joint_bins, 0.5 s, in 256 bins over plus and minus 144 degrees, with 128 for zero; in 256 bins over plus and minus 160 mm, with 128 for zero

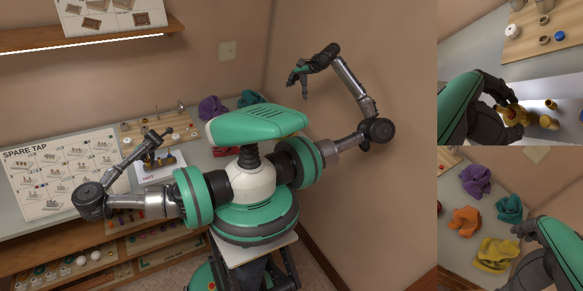R joints 52 108 10 113 113 -97 25, 331 -372 388, 0 0 -100, 100 0 0, 96, tips 15 -12 123, 21 106 124, 4 106 125, -13 107 122, -28 104 102. L joints 100 75 -89 128 55 -87 83, 477 292 80, -1 1 -100, -86 -50 1, 28, tips 16 -25 124, 24 -68 126, 6 -67 125, -10 -40 59, -21 -40 54. Torso joints 212. Base. Camera -438 318 920, 69 -29 -66, -39 -92 0

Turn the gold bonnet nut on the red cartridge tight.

128 128 128 128 128 128 128 255 128 128 128 128 128 128 128 128 128 128 128 128 128 128 128 125 136 131 120 157 153 63 32 128 123 126 128 131 127 128 129 128 128 127 126 128 127 126 128 128 128 128
